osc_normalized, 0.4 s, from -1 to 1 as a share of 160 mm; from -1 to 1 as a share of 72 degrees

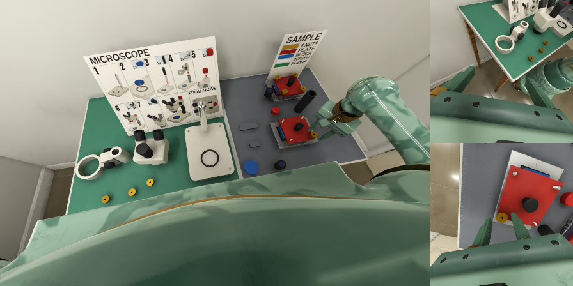R 303 -441 80, 0 -1 -100, 88 48 0, 42. L 201 590 148, 53 -52 -67, -71 -71 -1, 110. Base. Camera 121 -11 575, 39 -8 -92, -19 -98 0

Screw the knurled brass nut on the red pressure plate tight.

[0.002, 0.003, -0.086, 0.000, 0.000, 0.000, 0.24, 0.000, 0.000, 0.000, 0.000, 0.000, 0.000, -1.00, 0.000, 0.000, 0.000]
